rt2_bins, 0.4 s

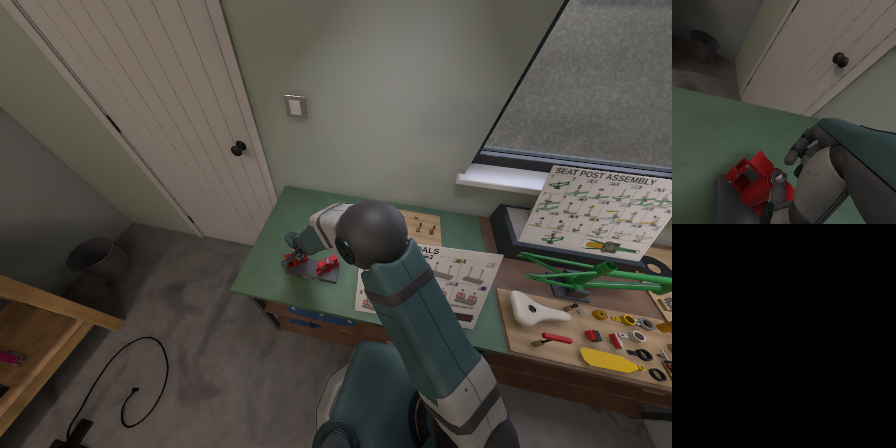R 341 534 112, -3 3 -100, 54 84 1, 18, tips 17 24 106, 17 70 108, 6 43 74. Base. Head 25 52. Camera 8 205 858, 56 26 -79, 42 -91 0

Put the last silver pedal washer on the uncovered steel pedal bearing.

0 128 127 144 128 128 128 157 126 116 136 127 140 136 128 128 128 128 128 128 128 128
